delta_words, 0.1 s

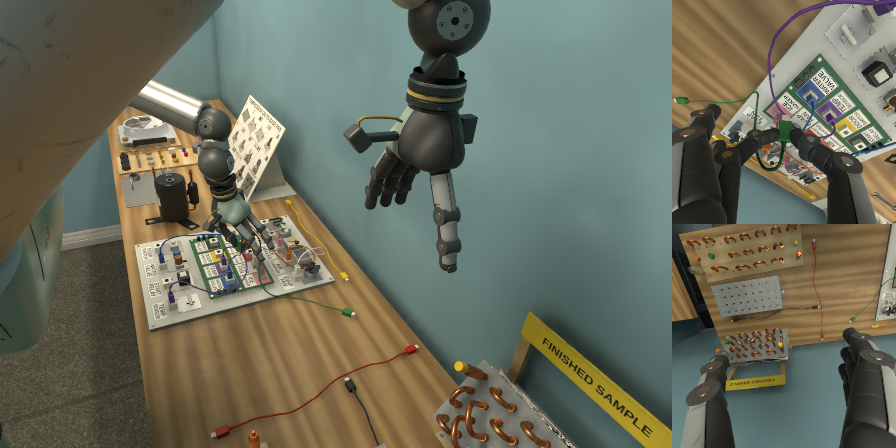R 110 285 468, 0 100 0, -38 0 93, 126, tips 0 -75 145, 23 74 147, 0 74 147, -23 74 147. L -211 646 928, 14 99 10, -90 8 44, 8, tips 0 15 143, 23 -77 145, 0 -11 144, -23 -77 145. Base. Camera 807, 3 53 85, 100 -5 0

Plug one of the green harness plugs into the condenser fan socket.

R left 1 L right 5 up 2 away 51 tipaway 9 cw 8 tipright 5 close 8t500472485i500504502m500540472r500503501 B500500500
